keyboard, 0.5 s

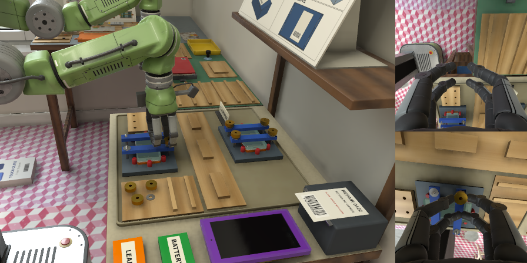R -66 445 685, 3 100 2, 33 1 -94, 19, tips 18 -18 146, 18 17 146, -18 6 142, -18 -6 142. L -129 391 1037, 0 100 0, 99 0 17, 21, tips 19 19 147, 18 -18 146, -18 -18 146, -18 18 146. Base. Camera 512, 3 52 85, 100 -5 0

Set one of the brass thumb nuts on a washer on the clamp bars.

R> a4 r1 w1 k1 e6 j1 z2 thumb 0 -14 5 index 0 20 7 middle 0 8 4 ring 0 -7 4
